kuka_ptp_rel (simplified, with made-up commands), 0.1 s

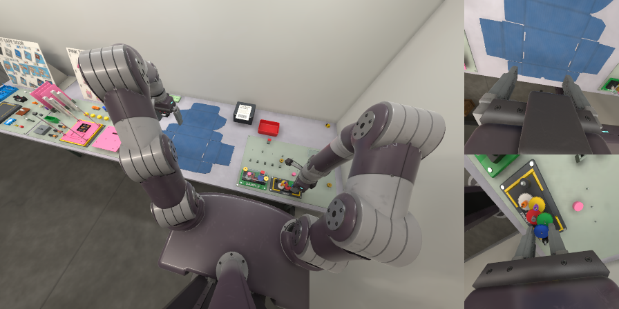R joints 6 8 45 119 1 8 103, 297 -214 54, -1 0 -100, 94 -34 -1, 28. L joints 33 27 6 95 0 53 -33, 417 417 212, 0 0 -100, 0 -100 0, 94. Torso joints 698. Base. Camera 6 17 753, 48 12 -87, 24 -97 0

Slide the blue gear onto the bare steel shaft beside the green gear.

R: GRIP(43.3)
